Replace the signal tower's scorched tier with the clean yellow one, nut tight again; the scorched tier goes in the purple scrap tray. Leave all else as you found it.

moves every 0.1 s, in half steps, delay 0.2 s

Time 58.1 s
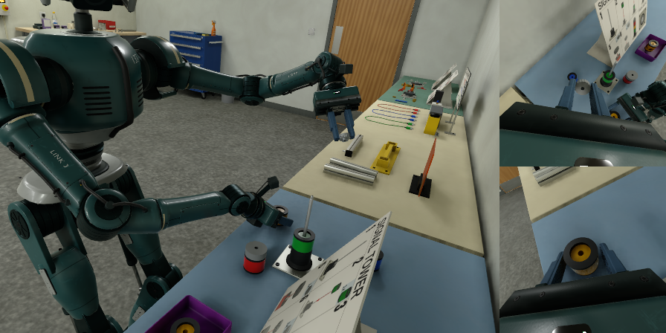C524 R532632462564553555565500424059e435593389 L560563449517567428403525500026e503559537

hold
hold
hold
R500480500
R501458498500500500490
R504434489500504500500
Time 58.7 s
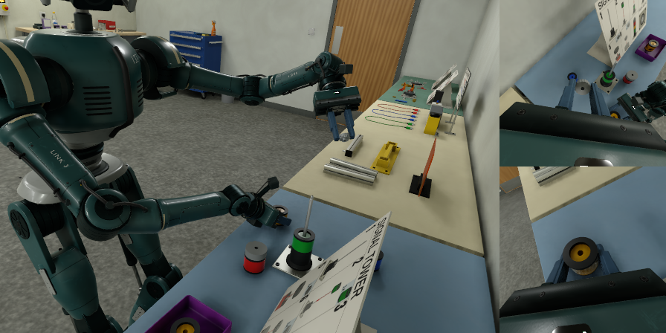C524 R532632462564553555565500424049e435592389 L560563449517567428403525500026e503559537

R506418477500506500500e508474469
R509408461500510500500
R513406447500514500500
R515408442500516500500
R515408442500516500500
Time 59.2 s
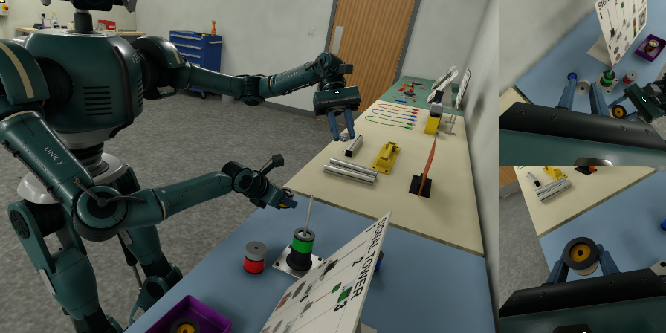C524 R533612455567553551561500420048e437588383 L560563449517567428403525500026e503559537

R515410442500516500500
R516410440500516500500
R518414434500516500500
R517420430500516500500
R518440420500516500500
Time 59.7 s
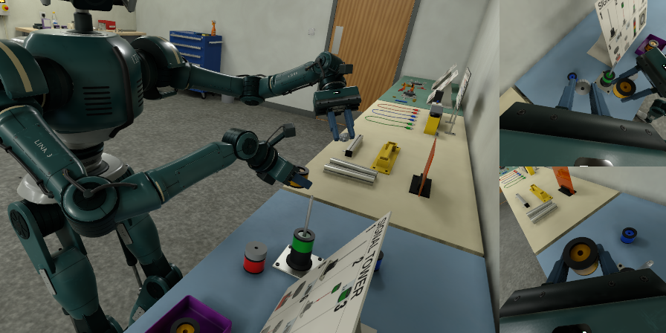C524 R538586438575553540547500412048e438577373 L560563449517567428403525500026e503559537

R519460418500516500500
R516488427500512500500
R511508447500508500500
R506526470
R503530491
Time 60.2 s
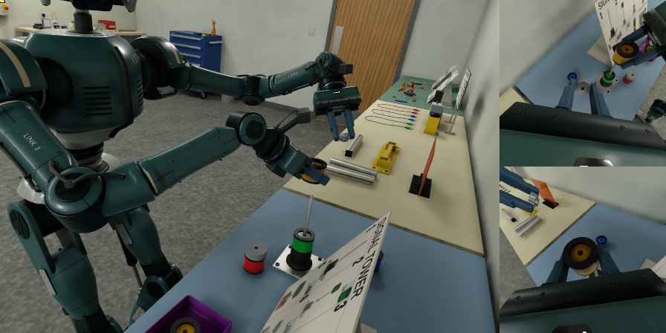C524 R542577420579553531537500407048e437571368 L560563449517567428403525500026e503559537

R500520500
hold
hold
hold
R500502500
R500506500
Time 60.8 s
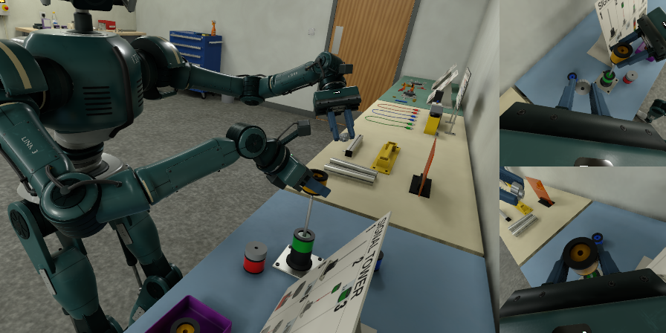C524 R543581418579553530536500407048e436574367 L560563449517567428403525500026e503559537

R500508500
R501508498
R499508497
R498510499
R499508502
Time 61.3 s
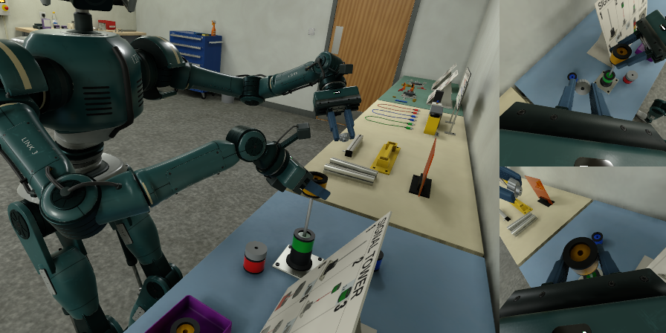C524 R543583417579553530536500407048e435574367 L560563449517567428403525500026e503559537

R500508500
R500506500
R500504500
hold
hold
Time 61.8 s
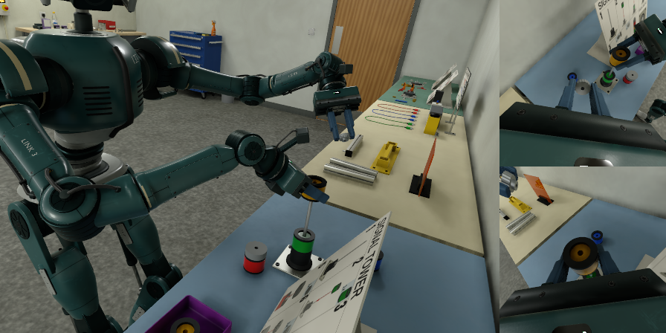C524 R542585417579553530536500407048e435575367 L560563449517567428403525500026e503559537

hold
R500516500
R500532500
R500546500
R498552499
R498556499
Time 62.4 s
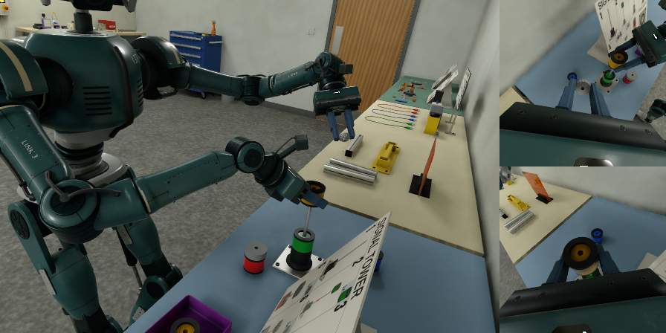C524 R543590417579553530536500407048e434577367 L560563449517567428403525500026e503559537

R498556499e491518503
R498554499
R498550499
R498540499
R498528499
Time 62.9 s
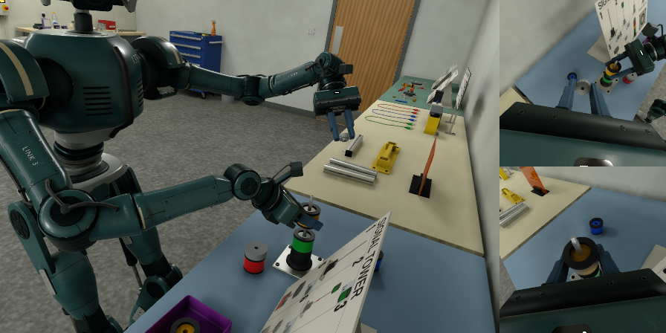C524 R543604417579553530536500407048e432583369 L560563449517567428403525500026e503559537

R498520499
R498518499
R498510499
hold
hold
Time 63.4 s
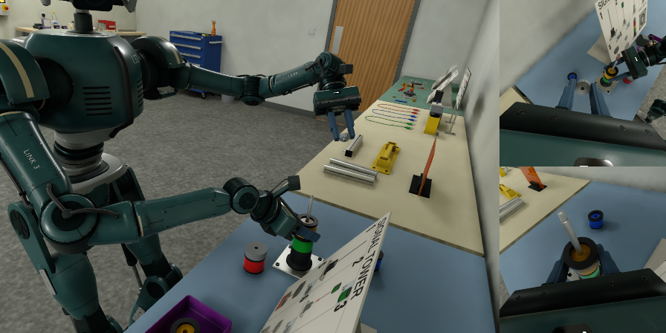C524 R543611417579553530536500407048e430586370 L560563449517567428403525500026e503559537

R500500500500500500500
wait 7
R500500500500500500511
hold
hold
hold
R496498499500500500506
R479494493
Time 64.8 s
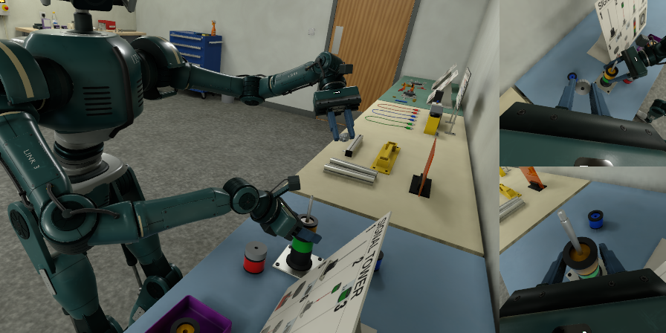C524 R543611417579553530536500407059e430586370 L560563449517567428403525500026e503559537

R459488484500500500509
R433482474
R415480470499498502503
R403494468499490504500
R401516469499482504500
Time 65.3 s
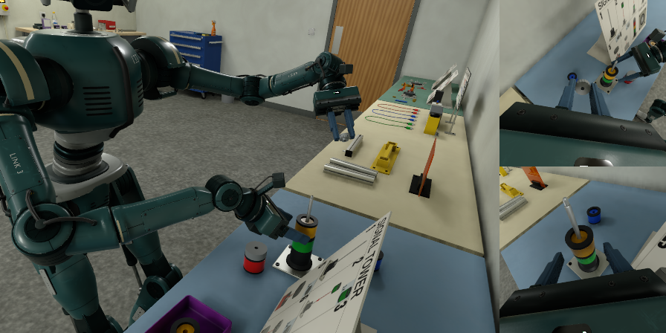C524 R532608413579553530536500407077e424587364 L560563449517567428403525500026e503559537

R406538473498480506500
R419546477498482506500
R440540484499486504500
R461528489499490502503
R480514496
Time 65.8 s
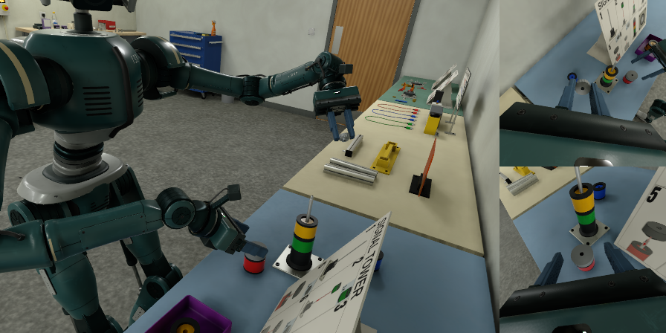C524 R508614406572557540548500412077e403586350 L560563449517567428403525500026e503559537

hold
hold
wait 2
R509512505500500500496
R518526510500500500490
R523538514e524512516
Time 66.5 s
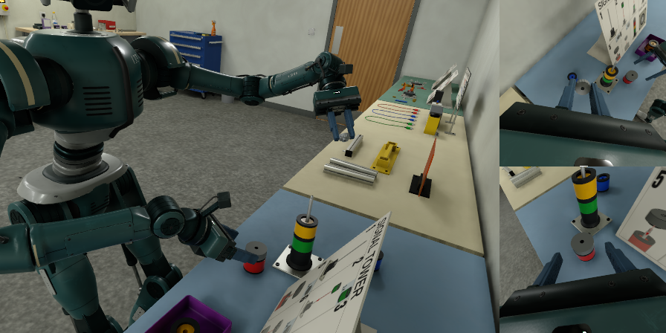C524 R505617405571557542551500414080e399585348 L560563449517567428403525500026e503559537

R526542517500500500494
R528542518
R528542518
R523536512
R516526509
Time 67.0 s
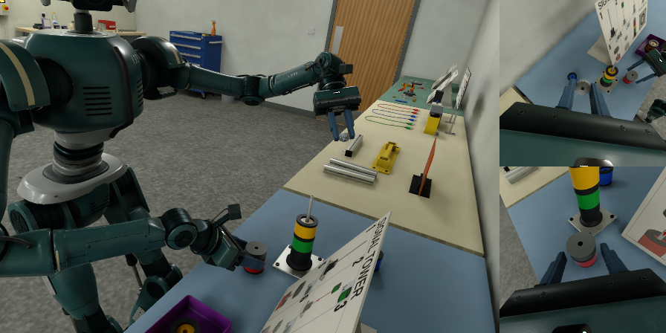C524 R511626409570557542551500414064e405588353 L560563449517567428403525500026e503559537

R507514504
R502504501500500500497
R500500500
hold
R500500500500500500481
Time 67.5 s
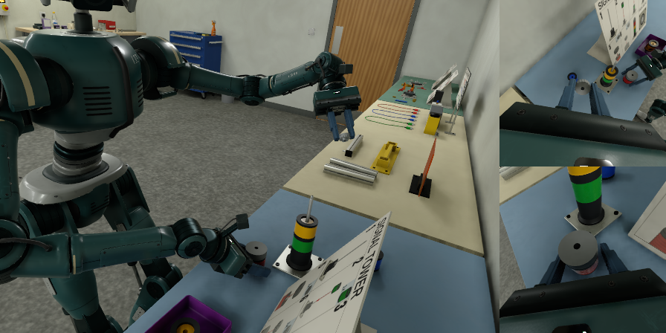C524 R514632411570557542551500414064e408591356 L560563449517567428403525500026e503559537

hold
hold
hold
hold
hold
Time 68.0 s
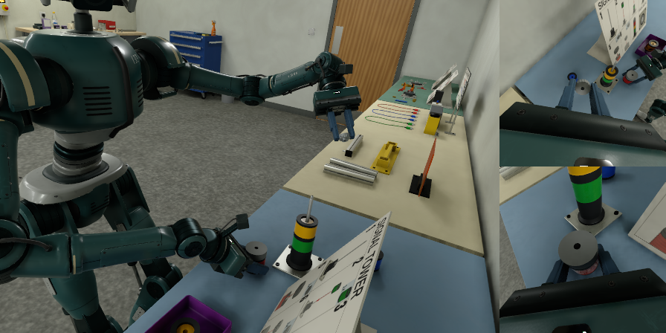C524 R514632411570557542551500414048e408591356 L560563449517567428403525500026e503559537

R500500500500500500490
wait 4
R500478500
R502454501
R508424501500502500500
R512402502500504500500
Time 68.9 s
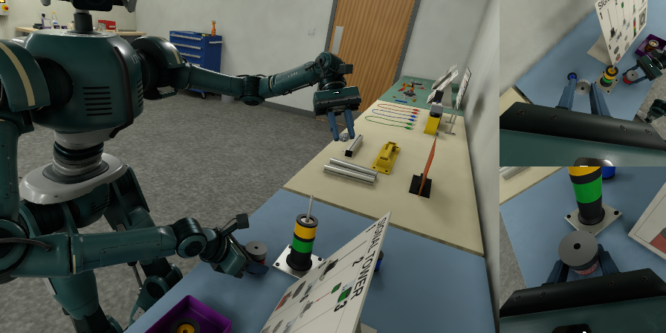C524 R514631411570557542551500414048e408591356 L560563449517567428403525500026e503559537

R518390504500506500500
R524388504500508500500e536460493
R528386505500510500500
R527388507500510500500
R535392508500508500500
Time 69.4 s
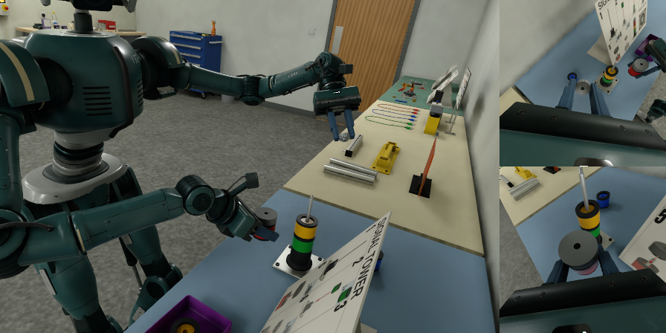C524 R519603412572557538546500411048e416581353 L560563449517567428403525500026e503559537

R547398509500508500500
R567422514500510500500
R580452520500510500500
R576484519498508499500
R559506513499506497500
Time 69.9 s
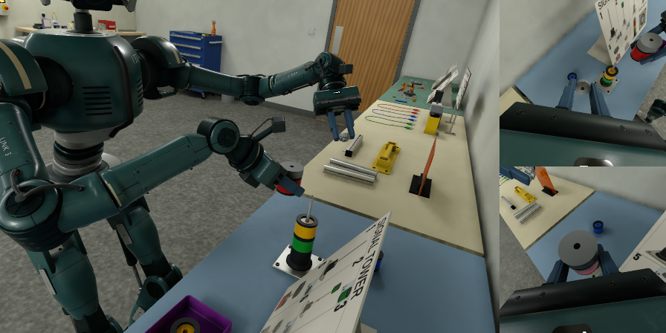C524 R530579414575558533540500408048e428572358 L560563449517567428403525500026e503559537

R534524507
R512532502
R503524499
hold
hold
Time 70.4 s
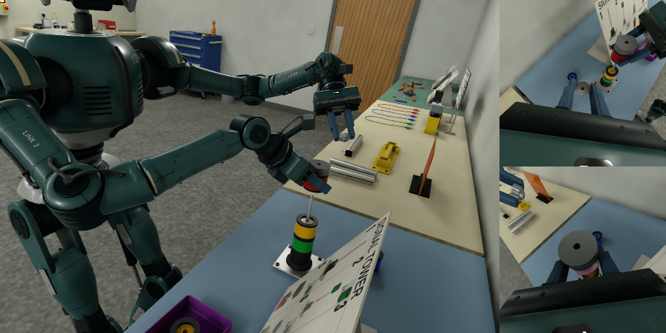C524 R542581417577557529536500407048e437570367 L560563449517567428403525500026e503559537

hold
R498500499
R498504499
R498508499
R500510500
R500508500
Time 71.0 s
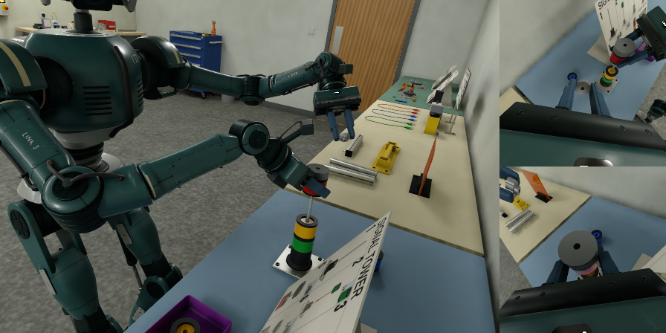C524 R542582417577557529536500407048e437571367 L560563449517567428403525500026e503559537

R500508500
R498510499
R498510499
R500506500
hold
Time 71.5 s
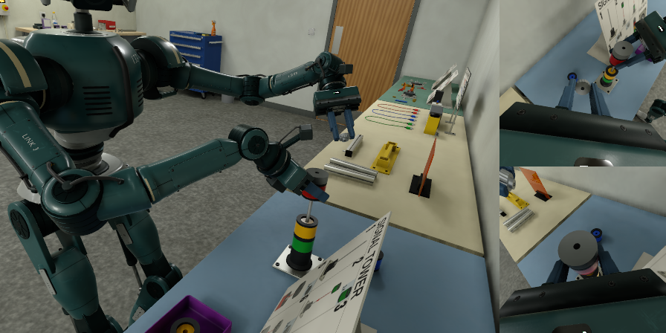C524 R542585417577557529536500407048e436572367 L560563449517567428403525500026e503559537

hold
hold
R499512502
R499526502
R498536499
R498538499
